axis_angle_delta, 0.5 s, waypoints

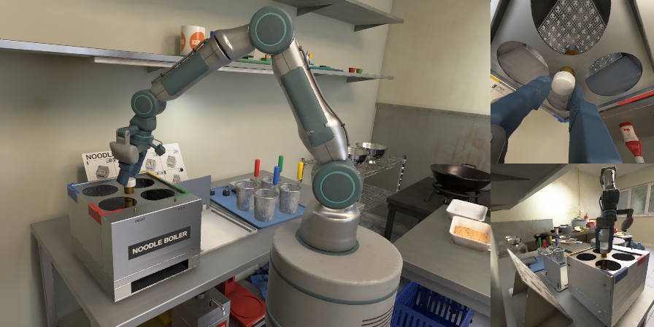R 428 461 271, 24 26 -94, -73 69 0, 36. Base. Camera -539 642 602, 82 -51 -27, -51 -86 6

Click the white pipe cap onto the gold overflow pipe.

position: 0.0 -0.1 -1.2; rotation: -0.75 0.60 -0.27 0.2; gripper: 2.6
base: 0.0 0.0 0.0
